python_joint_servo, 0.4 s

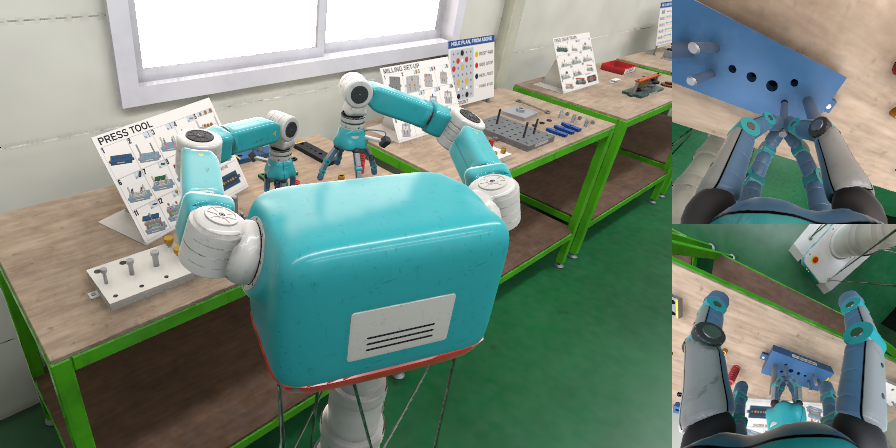R joints 88 41 -52 105 99 -109 -7, 404 -111 227, 0 0 -100, 0 100 0, 126, tips 0 -73 123, 72 0 123, 0 72 123, -72 0 123. L joints 94 20 -79 60 -84 86 57, 535 29 97, -1 0 -100, 100 -2 -1, 4, tips 0 8 123, 9 0 123, 0 -10 123, -8 0 123. Torso joints 430. Base. Camera -668 366 801, 78 -33 -53, -35 -93 7
right.servo_j([1.532, 0.721, -0.915, 1.828, 1.728, -1.897, -0.119])
right.gripper.move(0.126)
right.move_thumb(0.000, -0.073, 0.123)
right.move_index(0.072, 0.000, 0.123)
right.move_middle(0.000, 0.072, 0.123)
right.move_ring(-0.072, 0.000, 0.123)
left.servo_j([1.637, 0.350, -1.386, 1.046, -1.465, 1.506, 0.995])
left.gripper.move(0.004)
left.move_thumb(0.000, 0.008, 0.123)
left.move_index(0.009, 0.000, 0.123)
left.move_middle(0.000, -0.010, 0.123)
left.move_ring(-0.008, 0.000, 0.123)
torso.move(0.430)
base.move(0.000, 0.000, 0.000)

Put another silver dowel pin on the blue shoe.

left.servo_j([1.626, 0.327, -1.393, 1.005, -1.464, 1.507, 0.973])
left.gripper.move(0.000)
left.move_thumb(0.000, -0.006, 0.114)
left.move_index(-0.013, -0.001, 0.107)
left.move_middle(0.000, 0.012, 0.108)
left.move_ring(0.012, -0.001, 0.109)
